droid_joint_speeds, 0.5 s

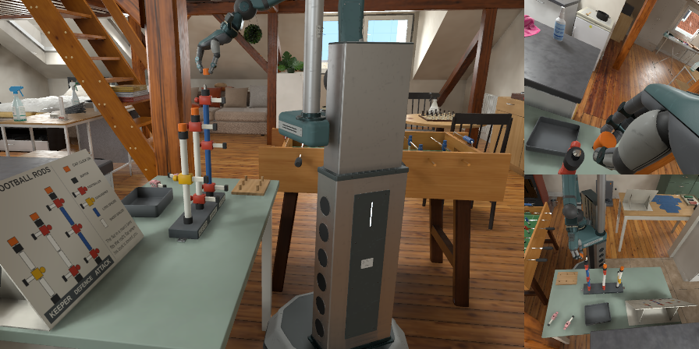R joints -65 -10 124 26 25, 228 419 473, -19 20 -96, 71 71 1, 15, tips 15 31 124, 21 62 125, 5 60 125. Torso joints 696. Base. Camera -1103 729 504, 90 -34 -28, -36 -93 0

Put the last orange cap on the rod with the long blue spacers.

[-0.07, 0.06, 0.07, -0.12, 0.01, 1.00, 0.000, -0.012, 0.006, 0.002, 0.007, 0.004, -0.001, 0.004, 0.004, 0.000, 0.000, 0.000, 0.000]
